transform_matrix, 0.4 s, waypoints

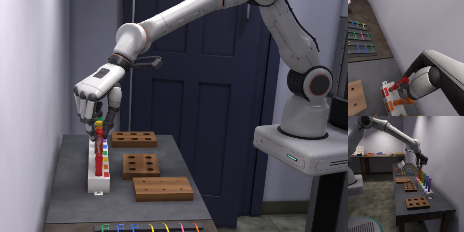R 771 -29 166, 4 1 -100, 92 39 4, 4, tips 23 49 175, 22 85 178, 10 64 91, -14 61 81, -31 59 73. Base. Camera 1148 1167 588, -43 -86 -28, -90 44 6
matrix: -0.394 0.918 0.038 0.771 0.919 0.393 0.013 -0.029 -0.003 0.040 -0.999 0.166; gripper: 0.004; thumb: 0.023 0.049 0.175; index: 0.022 0.085 0.178; middle: 0.010 0.064 0.091; ring: -0.014 0.061 0.081; little: -0.031 0.059 0.073
base: 0.000 0.000 0.000

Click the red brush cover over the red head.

matrix: -0.392 0.919 0.042 0.767 0.920 0.392 0.013 -0.029 -0.004 0.044 -0.999 0.138; gripper: 0.000; thumb: 0.030 0.099 0.150; index: 0.034 0.031 0.147; middle: 0.010 0.064 0.090; ring: -0.014 0.061 0.080
